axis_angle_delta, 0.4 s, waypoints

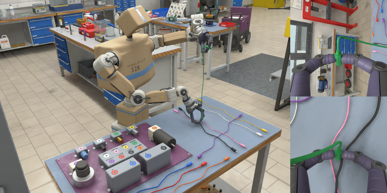R 550 4 13, 50 18 -84, -15 -94 -29, 9, tips 0 -14 130, 0 12 131. L 563 23 484, 62 -71 -34, -41 8 -91, 6, tips 0 12 129, 0 -11 130. Base. Camera 1101 -1352 906, -53 73 -44, 82 57 -4

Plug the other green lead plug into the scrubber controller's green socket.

right position: 0.1 0.0 0.8; gripper: 0.0; thumb: 0.0 2.4 -1.9; index: 0.0 -3.4 -3.2
left position: -0.1 0.3 -0.1; rotation: 0.98 -0.17 0.02 0.1; gripper: 0.0; thumb: 0.0 -2.1 -1.5; index: 0.0 3.4 -3.3
base: 0.0 0.0 0.0
